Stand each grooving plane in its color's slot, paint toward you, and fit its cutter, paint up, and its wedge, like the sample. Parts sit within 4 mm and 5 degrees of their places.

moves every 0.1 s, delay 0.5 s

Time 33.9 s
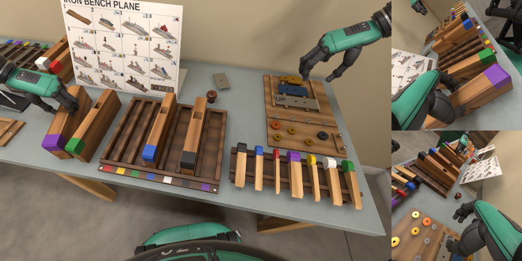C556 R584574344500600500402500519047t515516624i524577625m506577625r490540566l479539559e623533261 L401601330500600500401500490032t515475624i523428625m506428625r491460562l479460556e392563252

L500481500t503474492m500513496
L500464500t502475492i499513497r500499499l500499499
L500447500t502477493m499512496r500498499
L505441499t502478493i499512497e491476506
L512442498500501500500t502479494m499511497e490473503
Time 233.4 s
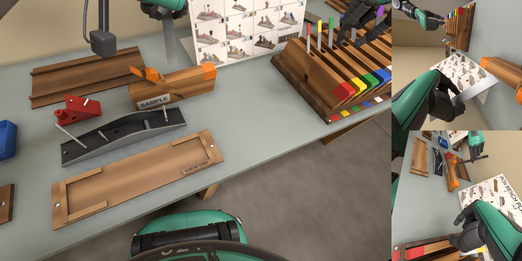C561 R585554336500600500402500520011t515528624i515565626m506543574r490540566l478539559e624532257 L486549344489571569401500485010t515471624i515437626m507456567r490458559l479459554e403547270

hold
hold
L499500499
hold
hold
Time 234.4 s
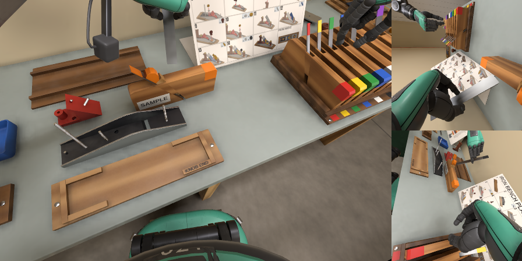C561 R585554336500600500402500520011t515528624i515565626m506543574r490540566l478539559e624532257 L487549344489571570401500485010t514471625i515437626m507456567r490458559l479459554e403547270

B498459508
B498451510
B498446511
B498444511
B498443511
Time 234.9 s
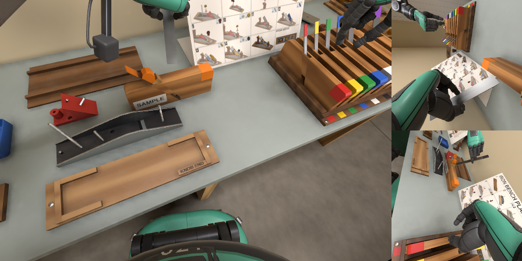C561 R586554336500600500402500520011t515528624i515565626m506543574r490540566l478539559e624532257 L487549344489571570401500485011t514471625i515437626m507456567r490458559l479459554e402547270

Lt501493498 B497445511
B498450510
B498457509
B499465507
B499476505
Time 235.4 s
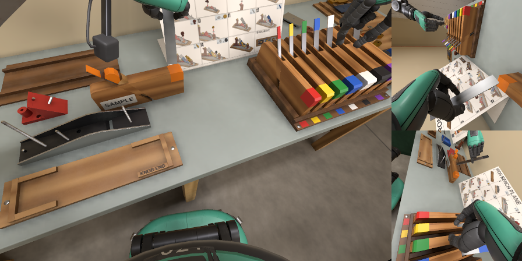C561 R585554336500600500402500520011t515528624i515565626m506543574r490540566l478539559e621532256 L487549344489571570401500485010t514471625i515437626m507456567r490458559l479459554e400547270

B499487502
B499494501
B500493501
B501487503
B501480504
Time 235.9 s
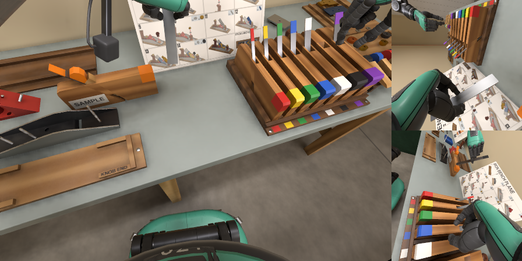C561 R585555336500600500402500520011t515528624i515565626m506543574r490540566l478539559e622532257 L487549344489571570401500485010t515471624i515437626m507456567r490458559l479459554e401547270

B501473505
B502466506
B502461508
B502456509
B502450510
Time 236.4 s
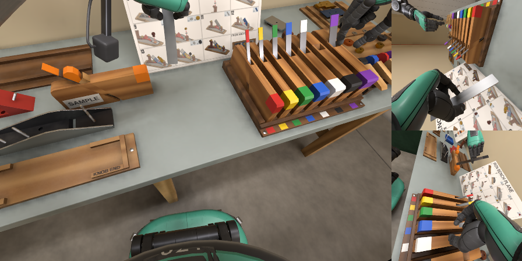C561 R585554336500600501402500520011t515528624i515565626m506543574r490540566l478539559e624533257 L487549344489571570401500485010t515471624i515437626m507456567r490458559l479459554e403547270

B503445510
B503441511
B503438512
B503435513
B503434513
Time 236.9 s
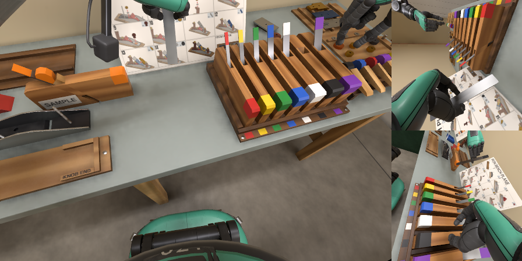C561 R585554336500600500402500520011t515528624i515565626m506543574r490540566l478539559e622532256 L487549344489571570401500485010t515471624i515437626m507456567r490458559l479459554e401547270

B503433513
B504432513
B504432513
B503432513
B503434513
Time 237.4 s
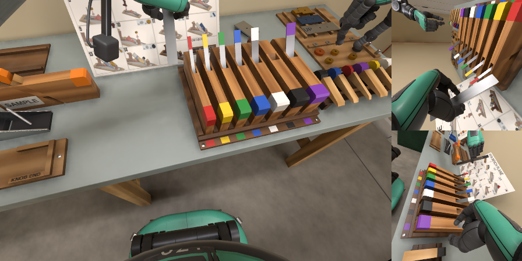C561 R585554336500600500402500520011t515528624i515565626m506543574r490540566l478539559e621532256 L487549344489571570401500485010t515471624i515437626m507456567r490458559l479459554e400547270

B503437513
B503440512
B503443511
B503447510
B502452509
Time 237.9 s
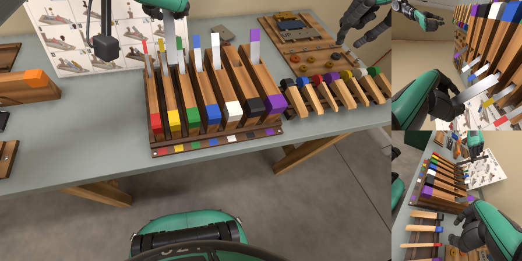C561 R585555336500600500402500520011t515528624i515565626m506543574r490540566l478539559e621532256 L487549343489571570401500485010t515471624i515437626m507456567r490458559l479459554e400547269

B502458508
B502464507
B501470506
B501475505
B501482503
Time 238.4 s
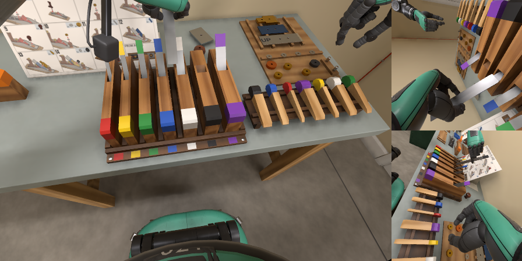C561 R585555336500600500402500520011t515528624i515565626m506543574r490540566l478539559e621532256 L487549343489571570401500485010t515471624i515437626m507456567r490458559l479459554e400547269

B500489502
hold
hold
hold
hold
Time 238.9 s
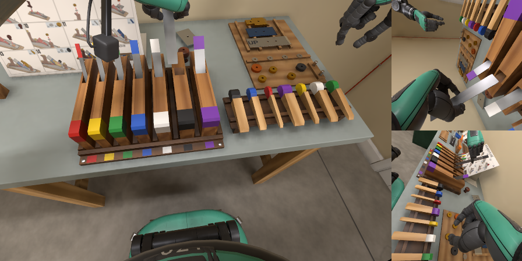C561 R585555336500600500402500520011t515528624i515565626m506543574r490540566l478539559e623533257 L487549344489571570401500485010t515471624i515437626m507456567r490458559l479459554e401547270

hold
hold
hold
L498505500
L498512501
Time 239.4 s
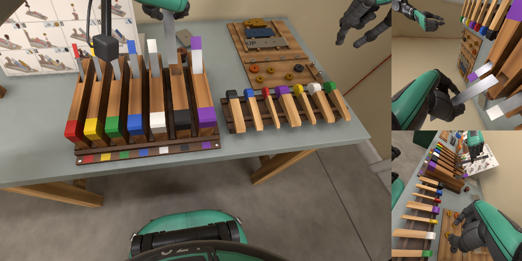C561 R585554336500600500402500520011t515528624i515565626m506543574r490540566l478539559e624533257 L487549344489571570401500485010t515471624i515437626m507456567r490458559l479459554e403547270

L497516501
L498513501
L498508501
hold
hold
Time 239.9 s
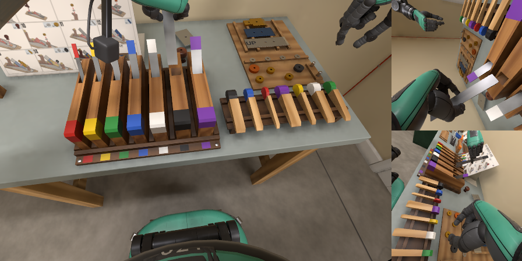C561 R585554336500600500402500520011t515528624i515565626m506543574r490540566l478539559e624532257 L486551344489571570401500485010t515471624i515437626m507456567r490458559l479459554e403548270

hold
L502503502
L503506504
L504506505
L503504504
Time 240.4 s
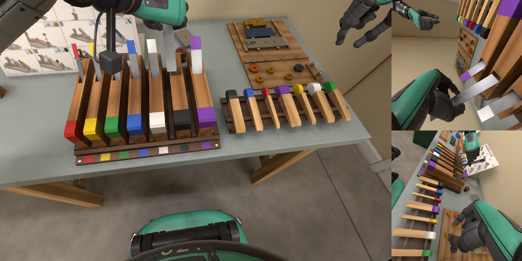C561 R585554336500600500402500520011t515528624i515565626m506543574r490540566l478539559e624532257 L486556344489571570401500485010t515471624i515437626m507456567r490458559l479459554e402550268

L502503503
L501503503
L502503503
L502503503
L502503502
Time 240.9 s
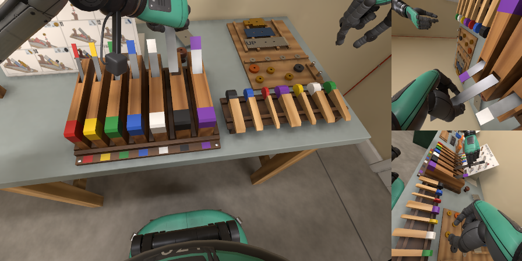C561 R585554336500600500402500520011t515528624i515565626m506543574r490540566l478539559e624532257 L487558346489571570401500485010t515471624i515437626m507456567r490458559l479459554e403551268

L502503501
L501504499
L500505497
L499506494
L499506493
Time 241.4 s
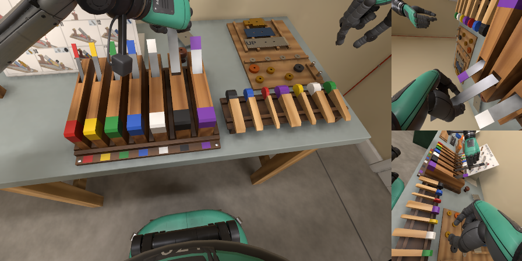C561 R585554336500600500402500520011t515528624i515565626m506543574r490540566l478539559e624532257 L488559348489571570401500485010t515471624i515437626m507456567r490458559l479459554e404552269

hold
L500501498
hold
hold
L500503498499500500500
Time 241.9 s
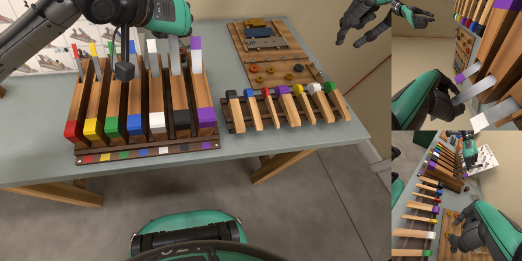C561 R585554336500600500402500520011t515528624i515565626m506543574r490540566l478539559e624532257 L488562346489571570401500485010t515471624i515437626m507456567r490458559l479459554e404553268

L500507495498500499500
L500513491497500499500
L501515489498500499500
L502517486
L502518485
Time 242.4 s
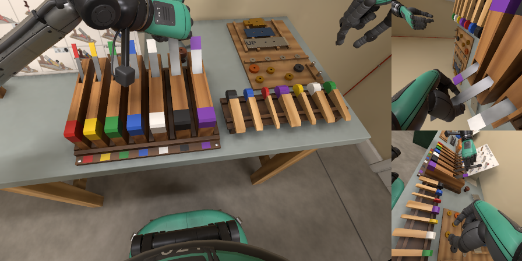C561 R585554336500600500402500520011t515528624i515565626m506543574r490540566l478539559e624532257 L488563346489571570401500485010t515471624i515437626m507456567r490458559l479459554e403553267

L502516486
L502512490
L501506495
L500502498
hold
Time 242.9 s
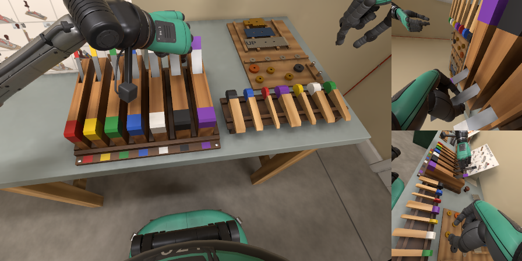C561 R585554336500600500402500520011t515528624i515565626m506543574r490540566l478539559e624532257 L488570340490573568401501485010t515471624i515437626m507456567r490458559l479459554e402556264

hold
R488504497500497500500 Lt500495499i501506498
R475509493500493500500i500499500 L500498499t500498500i500502500
R460514489500489500500t500501500 L501491494499500500500t500501500i500499500
R452517487500486500500t500502500i500499500 L501480488496500499500t500501500i500499500
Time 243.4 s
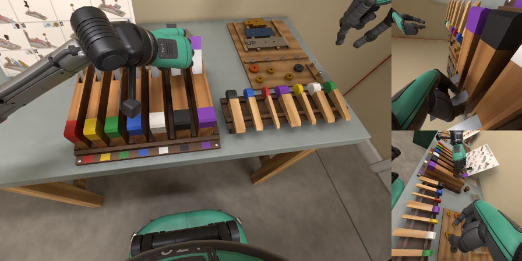C561 R585554336500600500402500520011t515528624i515565626m506543574r490540566l478539559e624532257 L489575337490573568401501485010t515471624i515437626m507456567r490458559l479459554e401559262

R446519485500485500500t500504499i500495498r500500499 L498466489490500498500t500502500i500498500
R446521485500485500500t500501500i500499500r500501500 L492459493485499497500t500504500i500494500m500500502r500500501l500500501
R452526487500486500500t500503499i500496499r500500499 L474466493484498497500m500501503r500500502
R461531490500489500500t500500501i500501501r500500501 L456480490485496497500t500502500m500501505r500500503l500501502
R476532493500493500500 L444490487488495497500m500500505r500500503
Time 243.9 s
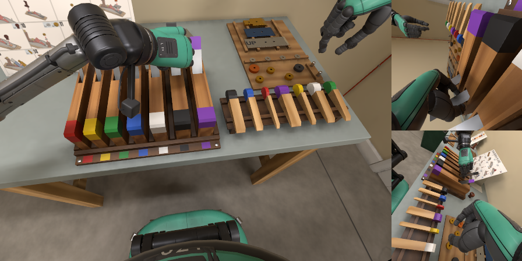C561 R574559333500600500400500509010t515529624i515564626m506543574r490540566l478539559e623534258 L489573336490574567401501485012t515473625i515436626m507456567r490458559l479459554e400559262

R490528497 L441495485490494497500m500500503l500500502
R499517499500500501500 L440497485490494497500m500500502r500500502l500500502
L441497486490494497500e471486461
R501500500e502496499 L441497487490495497500r500500502l500500502e475484461
L440497487490494497500r500501501e478483461
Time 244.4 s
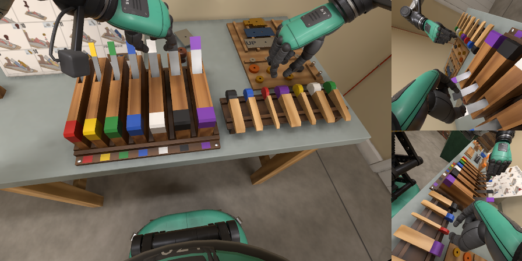C561 R551572326501600500401501486006t515532624i515562625m506543574r490540566l478539559e618544265 L477559330492587548402502481018t515476625i515430626m507457571r490458562l478460555e396550263

L439498486490494498500r500501501
L440498486490494498500l501501501
L440497486490495498500
L440497486490495497500r500500501
L440498486490494497500
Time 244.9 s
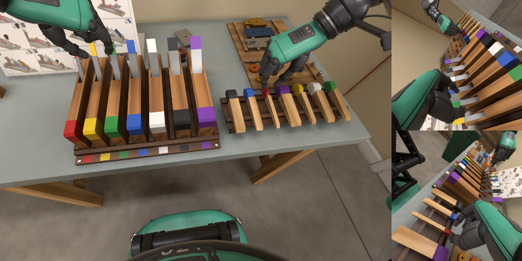C561 R550578326500600500401500485007t515531625i515563626m506543574r490540567l478539559e618546265 L448557322494594533404504471018t515476625i515430626m507457574r490459565l478460558e382545244

L440498486490494498500
L441498486491494498500
L444498487491495498500
L453499489492496498500
L466499492494497499500
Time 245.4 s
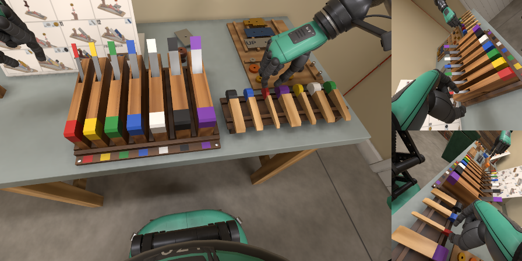C561 R550578326500600500401500485007t515531625i515563626m506543574r490540567l478539559e618545265 L418555314496599517408503462018t515476625i515430626m507457574r490460566l479461560e375536226

L482500495
L494500498
hold
L500500500499500500500
hold
